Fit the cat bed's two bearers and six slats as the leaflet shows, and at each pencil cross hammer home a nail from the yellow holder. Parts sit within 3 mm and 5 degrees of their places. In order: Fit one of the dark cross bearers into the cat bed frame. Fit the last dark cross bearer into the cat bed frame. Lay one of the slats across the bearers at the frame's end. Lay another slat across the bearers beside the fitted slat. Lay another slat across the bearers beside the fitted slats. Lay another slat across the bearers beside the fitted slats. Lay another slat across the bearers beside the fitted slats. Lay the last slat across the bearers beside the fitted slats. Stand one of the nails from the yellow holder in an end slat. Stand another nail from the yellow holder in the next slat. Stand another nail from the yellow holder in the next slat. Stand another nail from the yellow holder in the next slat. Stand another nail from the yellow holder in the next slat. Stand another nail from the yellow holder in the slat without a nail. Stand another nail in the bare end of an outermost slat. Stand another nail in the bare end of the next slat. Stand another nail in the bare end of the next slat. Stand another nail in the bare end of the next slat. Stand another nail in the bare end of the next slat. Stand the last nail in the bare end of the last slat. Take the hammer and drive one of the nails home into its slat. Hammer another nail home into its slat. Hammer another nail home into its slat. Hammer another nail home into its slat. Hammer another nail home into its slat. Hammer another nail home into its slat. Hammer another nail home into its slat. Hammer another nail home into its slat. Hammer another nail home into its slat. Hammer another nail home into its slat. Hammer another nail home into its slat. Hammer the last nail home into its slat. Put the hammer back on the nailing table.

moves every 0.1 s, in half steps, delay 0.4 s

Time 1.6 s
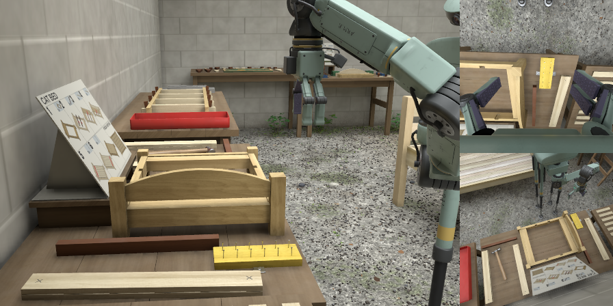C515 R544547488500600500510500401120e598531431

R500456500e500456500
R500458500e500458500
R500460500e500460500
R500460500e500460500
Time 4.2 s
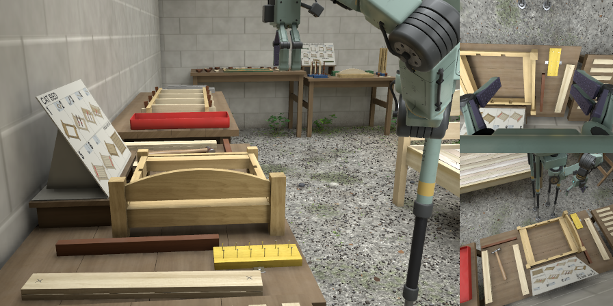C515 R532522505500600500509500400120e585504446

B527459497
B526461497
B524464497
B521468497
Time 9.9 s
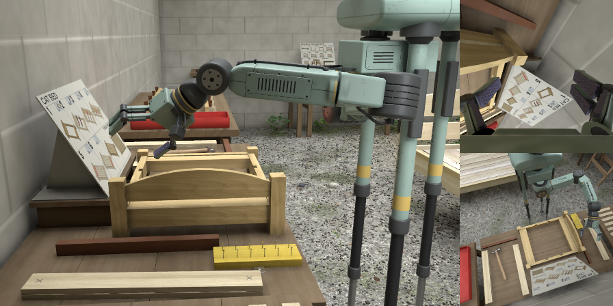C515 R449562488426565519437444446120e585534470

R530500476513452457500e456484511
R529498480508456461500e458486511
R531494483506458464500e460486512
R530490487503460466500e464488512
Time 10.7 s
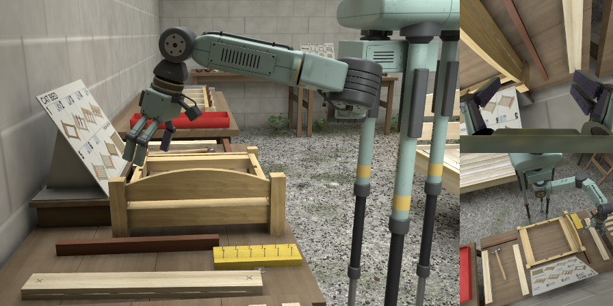C515 R460566478472596504469496405120e566527474

R519488497499478482500e480494509
R516488499500480486500e483494507
R514490500500484488500e487496506
R510494500499490492500e489496504
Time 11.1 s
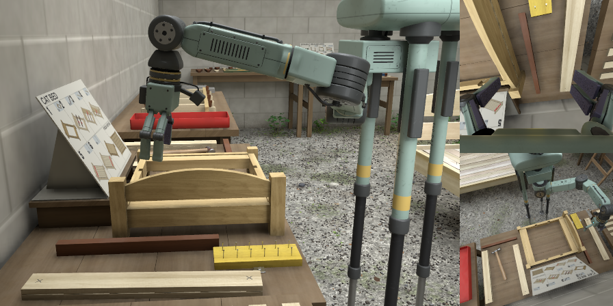C515 R466563476489599501493500400120e560526476

R504496499e491496503
R502498500500498498500e498500502
hold
R500500500
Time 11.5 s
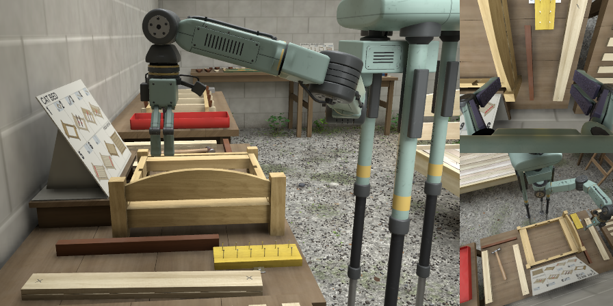C515 R469560476499600500506501400120e557525477

hold
hold
hold
R491508505498500500460
R483516507498500500460
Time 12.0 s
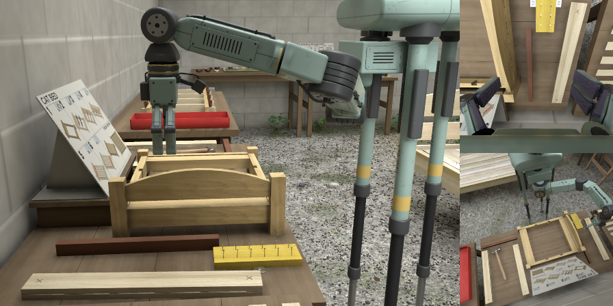C515 R470560476500600500508500400120e556524478

R476520510500500500460
R474520510500500500460
R474520512500500500460
R474522510500500500460
R474522510500500502460
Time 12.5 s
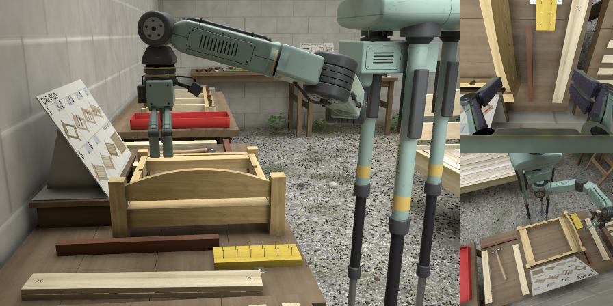C515 R467562477500600500508500400114e555525478

R474522510500500502460
R476522510500500500464
R476526510
R478530509
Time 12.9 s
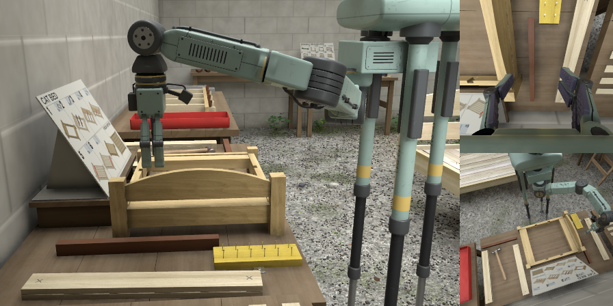C515 R462566479500600500508500400079e550527479

R483534507e489510502
R487552504e496518497
R489574504e499532494
R495590503e506546489
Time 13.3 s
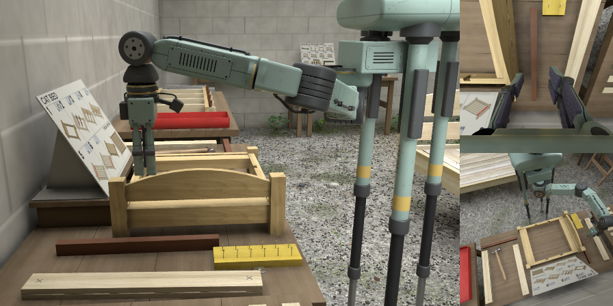C515 R457571481500600500508500400042e545530481

R498590502e508544489
R500572498
R500550498
R502526498
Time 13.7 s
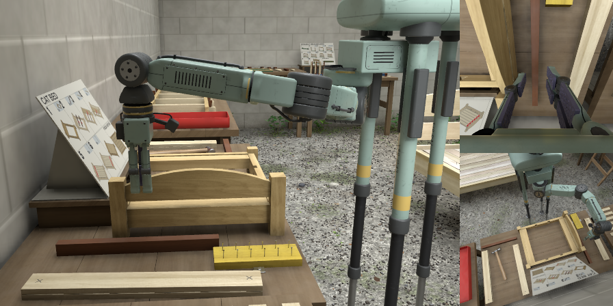C515 R454584482500600500508500400038e543534481

R500508500
hold
hold
R496512501
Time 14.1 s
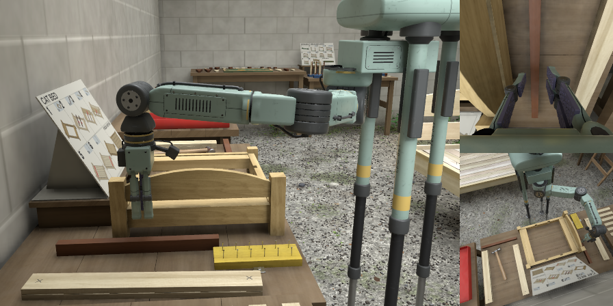C515 R454597482500600500508500400038e544542479

R489526502
R483546503
R479556503498502500500
R481556503
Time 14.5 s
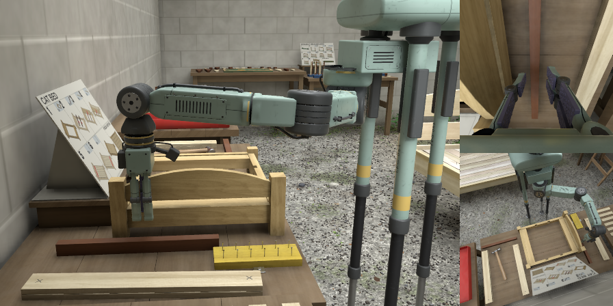C515 R454598482500600500508500400038e544543479

R488548502e488518502
R494540499e498516502
R498538500e500516500
R500534500e500516500
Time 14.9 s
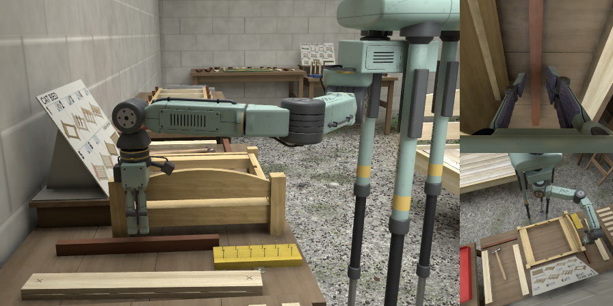C515 R451607482501600500507500400038e541547480

R500530500e500514500
R500516500
hold
hold
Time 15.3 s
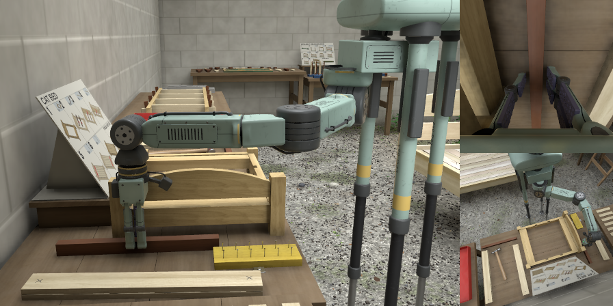C515 R449616482501600499507499400038e539551481

R500498500500500500474
R500500500
hold
hold
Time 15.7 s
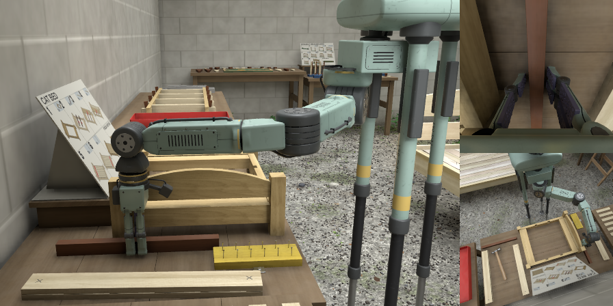C515 R449619482500600499507499400038e539553481

hold
hold
hold
hold
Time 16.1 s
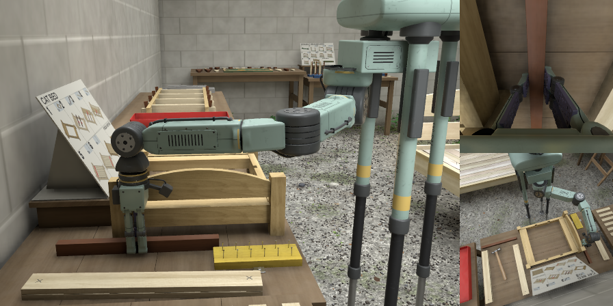C515 R449619482500600499507499400024e539553481

hold
hold
R500486500
R500468500
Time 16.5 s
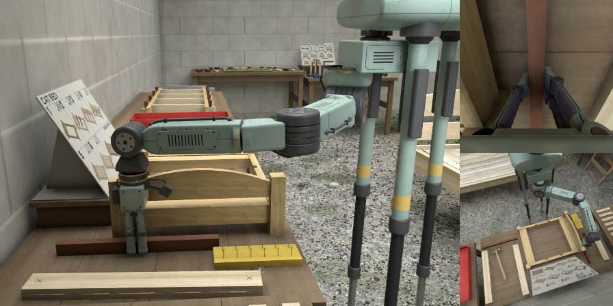C515 R449619482500600499507499400023e539553481

R502450500
R506438501
R516426501e517460493
R524414502e526454490
R534404501e532448489
